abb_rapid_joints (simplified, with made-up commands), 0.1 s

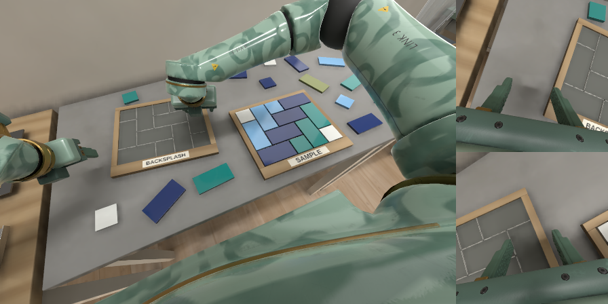R joints 103 22 -109 103 -148 93 80, 548 -96 50, 47 -14 -87, -32 -95 -2, 66. L joints 78 59 -80 131 -163 99 45, 480 240 70, 51 3 -86, 6 -100 0, 66. Torso joints 293. Base. Head -23 59. Camera 147 -26 452, 47 -20 -86, -39 -92 0
T_ROB_R: MoveAbsJ [102.9,21.8,-109.2,103.0,-148.2,93.0,79.5], v10, fine, tool0;
T_ROB_R: g_MoveTo 65.9;
T_ROB_L: MoveAbsJ [78.0,59.5,-79.5,131.1,-163.4,99.3,45.2], v10, fine, tool0;
T_ROB_L: g_MoveTo 65.5;
Set_torso [292.8];
Set_base [0.0,0.0,0.0];
Set_head [-22.8,59.3];

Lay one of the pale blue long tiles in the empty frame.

T_ROB_R: MoveAbsJ [104.7,32.6,-111.7,113.3,-150.9,95.1,82.3], v500, fine, tool0;
T_ROB_L: MoveAbsJ [78.0,59.4,-79.6,131.1,-163.5,99.3,45.2], v10, fine, tool0;
Set_base [-0.2,-0.1,0.0];
